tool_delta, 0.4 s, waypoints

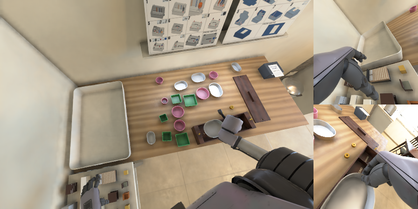R 427 805 189, -12 99 -3, 94 12 31, 0, tips 15 42 123, 21 52 125, 5 51 124, -12 43 55, -28 40 51. L -264 731 -144, -7 99 10, 51 12 -85, 96, tips 15 12 123, 26 -105 124, 5 -106 125, -16 -106 122, -40 -102 103. Base. Head -31 68. Camera 1731, 0 92 38, 100 0 0

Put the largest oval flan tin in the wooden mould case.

R494503541493500503500t507536479i498477488m500486492r500500500l500499501 L500500500 B500500500 E501500
